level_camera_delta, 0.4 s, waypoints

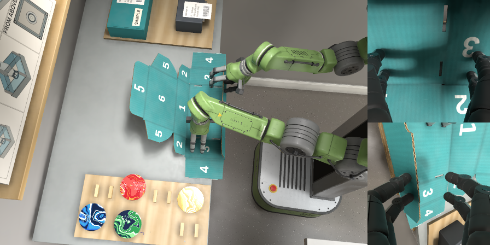R 133 1209 594, -52 85 4, -85 -52 6, 51, tips 18 -34 147, 18 33 147, -18 33 147, -18 -34 146. L 53 1273 423, -1 100 0, -9 0 -100, 126, tips 19 75 147, 18 -75 146, -18 -74 146, -18 74 146. Base. Camera 1287, 0 94 34, 100 0 0

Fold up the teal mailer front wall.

R470514501500500498494t500506499i500500500m500500500r500504499 L503515499500501499492t499495501i500502501m500503502r500497502 B500500500
